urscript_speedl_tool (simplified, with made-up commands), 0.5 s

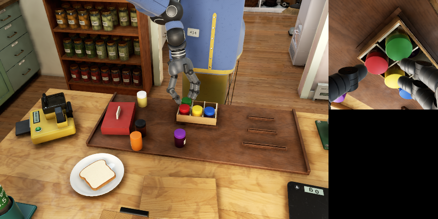R 70 728 1002, 14 95 -27, 85 2 52, 48, tips 0 -36 176, 15 35 179, -15 34 178. Base. Camera 1714, -2 62 78, 100 3 0

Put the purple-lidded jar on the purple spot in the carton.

speedl(in_tool([-0.161, -0.154, 0.050, 0.01, -0.01, 0.00]), a=5)
rq_move(175)
set_thumb([0.000, 0.000, 0.000])
set_index([0.000, 0.000, 0.000])
set_middle([0.000, 0.000, 0.000])
set_base([0.000, 0.000, 0.000])
